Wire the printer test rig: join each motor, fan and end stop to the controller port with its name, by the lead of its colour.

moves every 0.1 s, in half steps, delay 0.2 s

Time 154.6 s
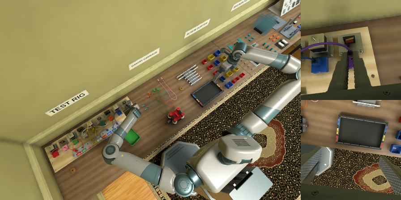C566 R625739405500600500581500559128e698668361 L443820376463577552581499559011e439739266

hold
hold
L500502498498500502500
L500506498496500504500
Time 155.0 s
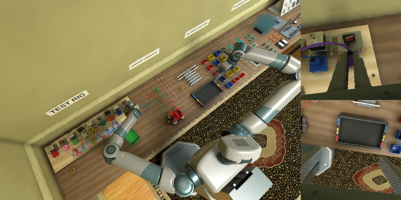C566 R625739405500600500581500559128e698669361 L443821375463577551581499559011e439739267

L500510498
L500514498
L500516496
L500516496
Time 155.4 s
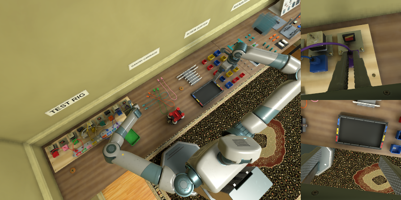C566 R625739405500600500581500559128e698669361 L443822376462578550581502559011e440739268

L502512496
hold
hold
L502516494
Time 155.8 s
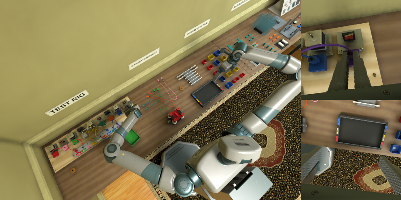C566 R625739405500600500581500559128e698669361 L443824375461577550581502559011e440740268

L502522494
L503528492
L505530492
L503530492
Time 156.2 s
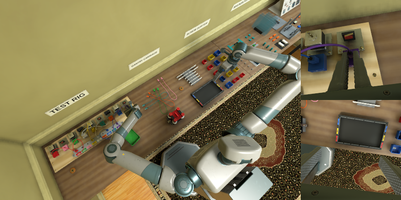C566 R625739405500600500581500559128e698669361 L443824375461577551581502559011e440741268

hold
hold
L502512494
L500504498
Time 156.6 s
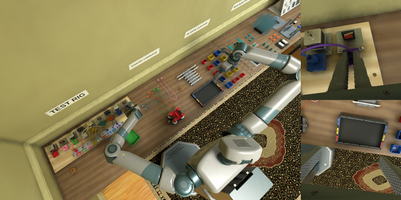C566 R626739405500600500581500559128e698669361 L443825375461576551581502559011e440742268

L500500498
L500498498498500498513
hold
hold
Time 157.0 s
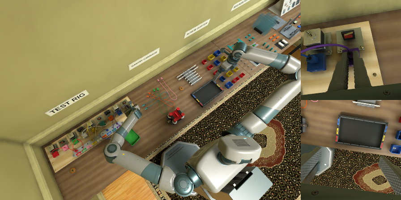C566 R625739405500600500581500559128e698669361 L443825375462578550581502559011e440741268

hold
L500498496
L502492494
L507482489e498482500
